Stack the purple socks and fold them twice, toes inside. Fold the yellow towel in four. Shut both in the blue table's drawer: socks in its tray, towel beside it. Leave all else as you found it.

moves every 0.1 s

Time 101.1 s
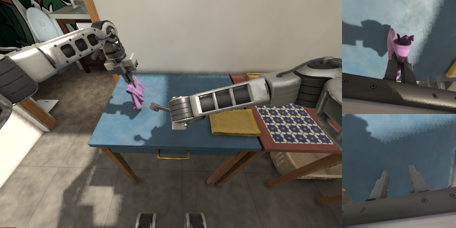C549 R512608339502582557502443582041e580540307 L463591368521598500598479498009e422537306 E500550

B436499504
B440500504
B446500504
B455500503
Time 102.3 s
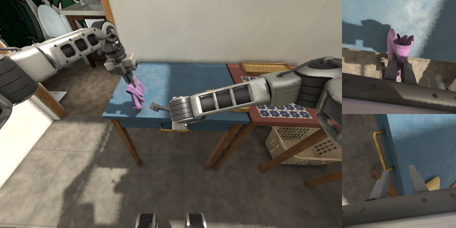C549 R513608338502582557502443582041e580540303 L463591368521598500598479498009e422537303 E500550

hold
hold
hold
hold
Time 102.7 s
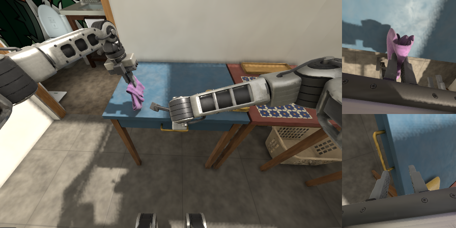C549 R513608338502582557502443582041e580540303 L463591368521598500598479498009e422537303 E500550

hold
hold
hold
hold
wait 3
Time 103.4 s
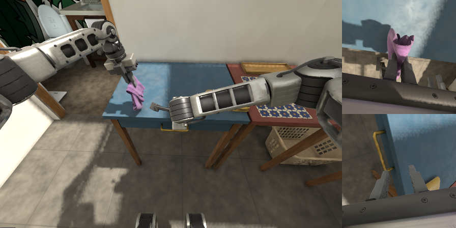C549 R513608338502582557502443582041e580540303 L463591368521598500598479498009e422537303 E500550

R499512500
R497525499500501500500
R495540498
R494549499500501500500
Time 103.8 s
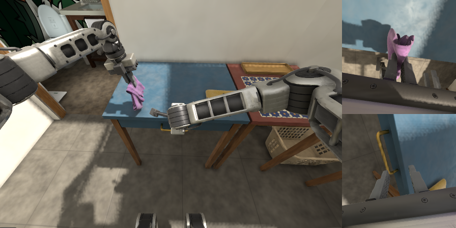C549 R511618338502582557502443582041e577546303 L463591368521598500598479498009e422537303 E500550

R495550501500502500500
R496546503
R497539507500501501500
R498533510
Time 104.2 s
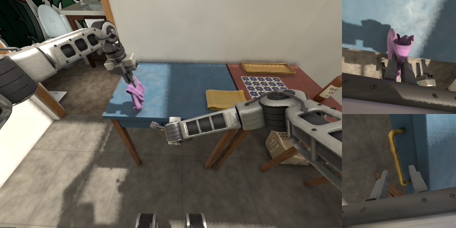C549 R510638340503582557504443582041e570558300 L463591368521598500598479498009e422537303 E500550

R500527513
R500523514
R501517512
R500512508
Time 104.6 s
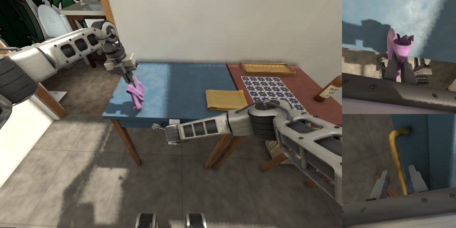C549 R510649345503582557505443582041e566563298 L463591368521598500598479498009e422537303 E500550

R500506505
hold
R500500500
R500500500500500500479
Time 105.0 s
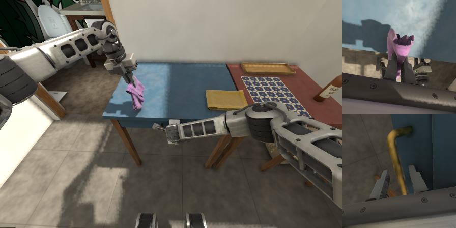C549 R510650347503582557505443582041e565564298 L463591368521598500598479498009e422537303 E500550

hold
hold
hold
R500500500500500500480
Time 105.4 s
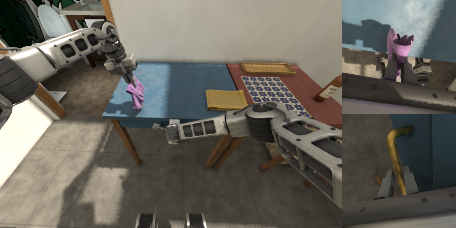C549 R510650347503582557505443582020e565564298 L463591368521598500598479498009e422537303 E500550

hold
R500502498
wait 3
R500502497
R499502489
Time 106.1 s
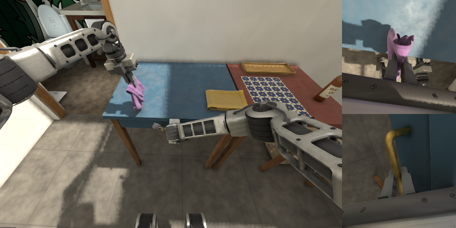C549 R510650347503582557504442582012e565564298 L463591368521598500598479498009e422537302 E500550

R499502479498500500500
R498502463495500501500e506500500
R498502452494500501500
R497502448493501501500
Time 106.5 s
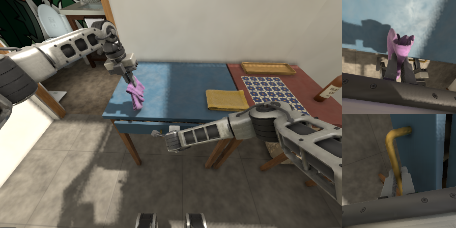C549 R509650334503584554504446584012e567564297 L463591368521598499598479498009e422537302 E500550

R497502448491501501500
R497502448490501501500
R497502448489500501500
R497502447488500501500
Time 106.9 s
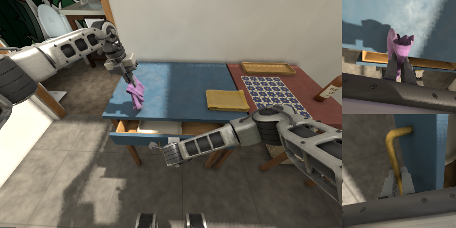C549 R508650316503590544504456590012e570566296 L463591368521598500598479498009e422537302 E500550

R497502446487501501500
R497502446487501501500e501506496
R497502447487500501500e501506496
R497503447486500502500e501508494
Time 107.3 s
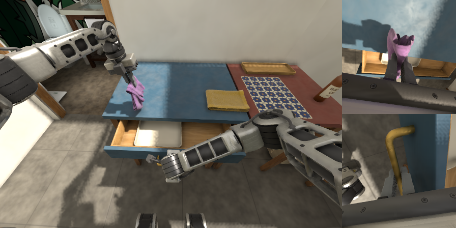C549 R507650298502595530505470595012e570568295 L463591368521598500598479498009e422537302 E500550

R497503445486501502500
R497503445486501501500
R497503447487501501500
R497503456489500502500
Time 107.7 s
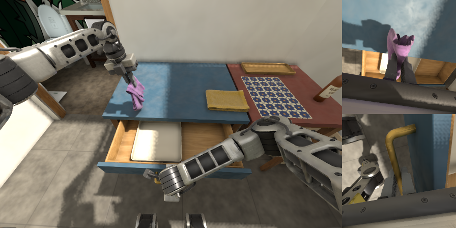C549 R506650280502599516505484599012e570571292 L463591368521598500598479498009e422537302 E500550

R498503466491500502500
R498503478
R499503486495501501500
hold
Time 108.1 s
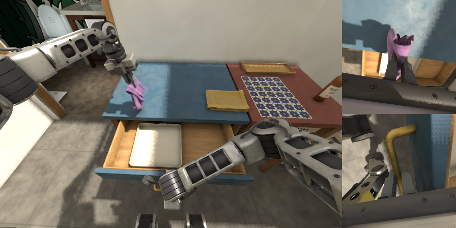C549 R506650275501599511505489599012e570573291 L463591368521598500598479498009e422537302 E500550

hold
hold
R499503492498501501508 L508501491502500501500
R499503492498501501518 L517502481504500502500
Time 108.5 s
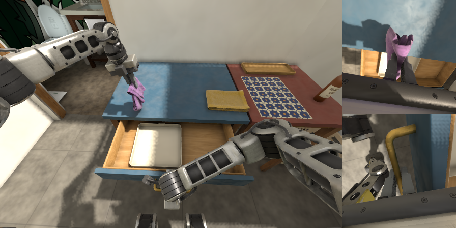C549 R506651273501600509505491599026e570573291 L466592366520598502598480498009e420537302 E500550

R499503494 L526504469506501503500
R500501503499500500510 L532505462508501503500
L536506459509501503500
R500498502 L537506459508501504500
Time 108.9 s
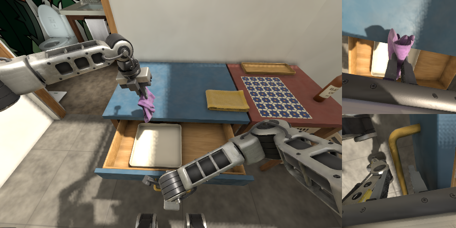C549 R506651274500600508505492600040e570573291 L479594350515598514599485494009e414539299 E500550

R500489501 L536509461507501504500
R501477500500501500500 L534513464507501503500
R503464500501502500500 L530519470506500502500
R506455503501504500500 L527524475504500502500
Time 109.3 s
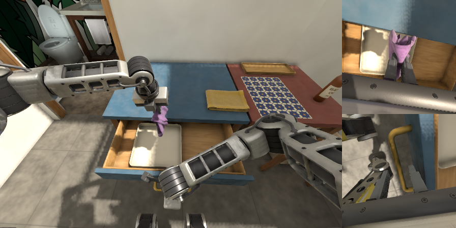C549 R506639274500600509507491599040e572570293 L493600335511597523599490493009e417542300 E500550

R514455511502509501500 L523531482502500501500
R522458518503514502500 L519536487502501500500
R526462524504516502500 L517540490501500500500
R528464528505517502500e533475501 L516542492
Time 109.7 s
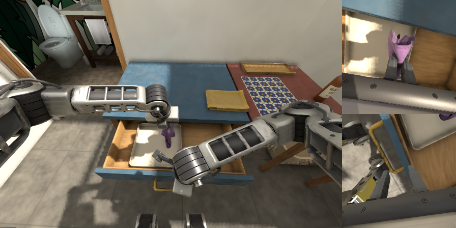C549 R516621282500599514527487595040e583561295 L501616329510596525599491493009e425551301 E500550

R529468531505518502500e535474498 L511541494500501499500
R529472533505518502500 L505538495500501497500
R529476536505518503500 L495533496500502493500
R530480539506517503500 L486529498500503490500
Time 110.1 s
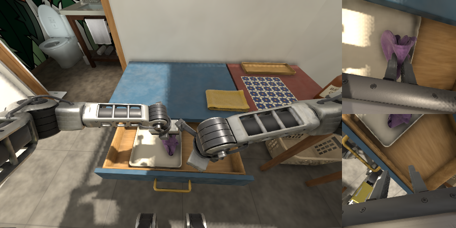C549 R529609297500598522552482583040e598551292 L502632328518595524598484490009e426559298 E500550

R529483542506517503500 L477525500499503488500e468507482
R528485543506517503500 L473523501499503487500e466503481
R526488544506517503500 L472520502500504487500
R523492546506518503504 L474518501500504488500
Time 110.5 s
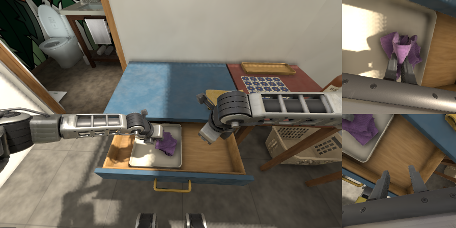C549 R541603315502595530572478565040e609545286 L491641328536591522593466486009e412562290 E500550

R520497548505518503500 L475517501499503488500
R517501549505519502500 L475516501499503489500
R515505550506519501500 L479513501500502491500
R512507551506519501505e487502511 L485509501500502494509
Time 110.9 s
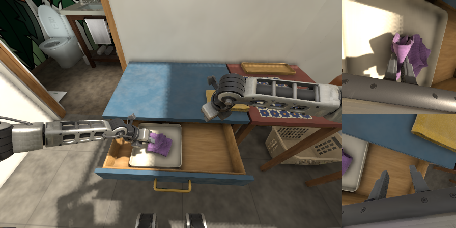C549 R548604337509593535588476540049e609545286 L481648329550584520587453483009e405562283 E500550

R511508552506519501500e482502514 L492504501500501497500
R511508553506520501503 L496500500500500499514
R511509552505520501500 L497498500
R511509552505520501503 L496496500500500500509
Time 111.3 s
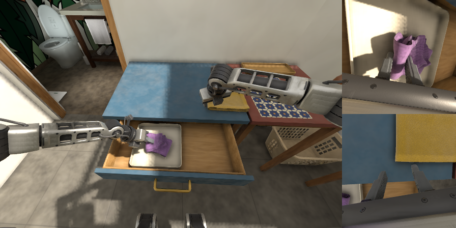C549 R553608360519591538596476511055e600547293 L479648329551584520586451483034e403562282 E500550

R511509552506519501500 L493490499
R510508550506518501500 L490483497
R508507541505515501500 L486475495
R505505529503511500500 L483470493500500501500
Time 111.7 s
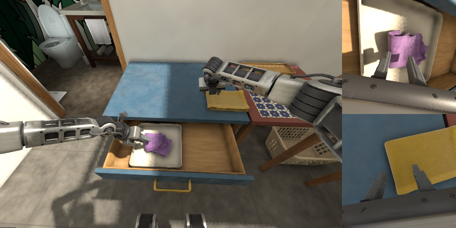C549 R558611379527588538596477485055e586549299 L474639327551584520586452483034e398557279 E500550

R502502515502506500500 L483467488499499505500e480476490
R499500505 L486467481498499509500e483476492
L491468472497498515500
L495469464496496520500
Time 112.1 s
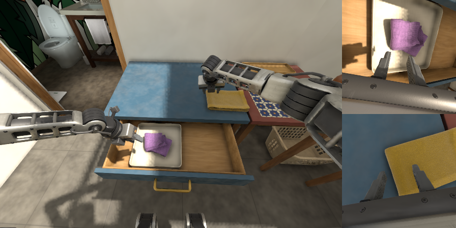C549 R558611381528588538596478481055e581549301 L468625317536592518593467486034e390548276 E500550

L498472459495495523500
L501476456495495523489
L506485454495496519500e521501524
L511494453495498514476e525507524
